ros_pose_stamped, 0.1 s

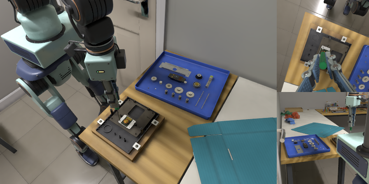R 432 -99 163, 1 0 -100, -54 84 -1, 16. Base. Camera 701 -335 585, -39 52 -75, 84 54 -6
pose: {position: {x: 0.4318, y: -0.0994, z: 0.1629}, orientation: {x: -0.280, y: 0.960, z: -0.002, w: 0.003}}
gripper: {position: 0.0160}
base: {forward: 0.0000, left: 0.0000, turn_left: 0.000}

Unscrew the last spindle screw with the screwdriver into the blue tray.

pose: {position: {x: 0.4319, y: -0.0995, z: 0.1604}, orientation: {x: -0.275, y: 0.961, z: -0.002, w: 0.003}}
gripper: {position: 0.0000}
base: {forward: 0.0000, left: -0.0001, turn_left: 0.000}
